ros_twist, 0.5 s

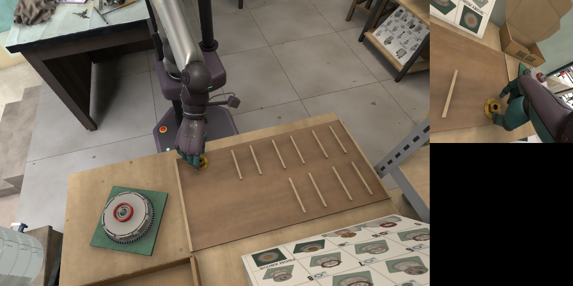R 544 -44 47, 0 0 -100, 86 -51 0, 22, tips 15 22 124, 15 73 125, 6 44 74, -10 40 66, -21 39 59. Camera 911 -68 689, -53 11 -84, 29 95 -6

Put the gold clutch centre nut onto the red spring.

twist: {linear: {x: -0.002, y: 0.001, z: -0.024}, angular: {x: 0.00, y: 0.00, z: -0.03}}
gripper: {position: 0.022}
thumb: {thumb_x: 0.000, thumb_y: 0.000, thumb_z: 0.000}
index: {index_x: 0.000, index_y: 0.000, index_z: 0.000}
middle: {middle_x: 0.000, middle_y: 0.000, middle_z: 0.000}
ring: {ring_x: 0.000, ring_y: 0.000, ring_z: 0.000}
little: {little_x: 0.000, little_y: 0.000, little_z: 0.000}
